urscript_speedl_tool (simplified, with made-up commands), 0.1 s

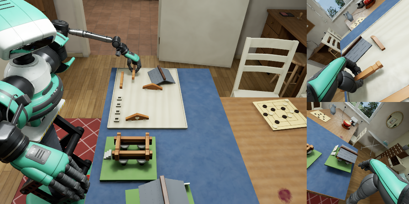R -204 514 310, 0 100 0, 99 0 -13, 96, tips 15 -12 123, 21 106 124, 4 106 125, -13 107 122, -28 104 102. L -104 861 1340, 0 100 0, -100 0 -1, 11, tips 15 -33 124, 24 -59 126, 6 -59 125, -10 -40 59, -21 -40 54. Base. Camera 915, 2 64 76, 100 -3 0

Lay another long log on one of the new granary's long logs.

right: speedl(in_tool([0.000, 0.000, 0.000, 0.00, 0.00, 0.00]), a=5)
right: rq_move(0)
right: set_thumb([0.000, 0.000, 0.000])
right: set_index([0.000, 0.000, 0.000])
right: set_middle([0.000, 0.000, 0.000])
right: set_ring([0.000, 0.000, 0.000])
right: set_little([0.000, 0.000, 0.000])
left: speedl(in_tool([0.206, -0.016, -0.123, 0.01, 0.01, 0.45]), a=5)
left: rq_move(255)
left: set_thumb([0.000, 0.000, 0.000])
left: set_index([0.000, 0.000, 0.000])
left: set_middle([0.000, 0.000, 0.000])
left: set_ring([0.000, 0.000, 0.000])
left: set_little([0.000, 0.000, 0.000])
set_base([0.000, 0.000, 0.00])
